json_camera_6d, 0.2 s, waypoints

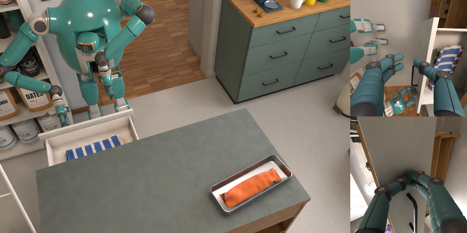R -593 81 1691, 31 94 -16, -17 22 96, 0, tips 0 -2 144, 12 5 146, -12 6 146. L -351 -118 1690, 3 71 70, 33 66 -68, 20, tips 0 19 145, 12 -18 147, -12 -18 146. Base. Camera 2101, -1 -66 -76
{"right": {"position": [-0.593, 0.081, 1.691], "rotation": [-0.937, 0.267, -0.227, -0.169, 0.223, 0.960], "gripper": 0.000, "thumb": [0.000, -0.002, 0.144], "index": [0.012, 0.005, 0.146], "middle": [-0.012, 0.006, 0.146]}, "left": {"position": [-0.351, -0.118, 1.690], "rotation": [0.945, -0.252, 0.211, 0.327, 0.658, -0.678], "gripper": 0.020, "thumb": [0.000, 0.019, 0.145], "index": [0.012, -0.018, 0.147], "middle": [-0.012, -0.018, 0.146]}, "base": [0.000, 0.000, 0.000]}

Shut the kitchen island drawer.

{"right": {"position": [-0.586, 0.094, 1.679], "rotation": [-0.937, 0.269, -0.224, -0.163, 0.234, 0.959], "gripper": 0.000, "thumb": [0.000, -0.001, 0.144], "index": [0.012, 0.003, 0.145], "middle": [-0.012, 0.004, 0.146]}, "left": {"position": [-0.351, -0.118, 1.690], "rotation": [0.945, -0.252, 0.211, 0.327, 0.658, -0.678], "gripper": 0.020, "thumb": [0.000, 0.020, 0.146], "index": [0.012, -0.018, 0.146], "middle": [-0.012, -0.019, 0.146]}, "base": [0.000, 0.000, 0.000]}
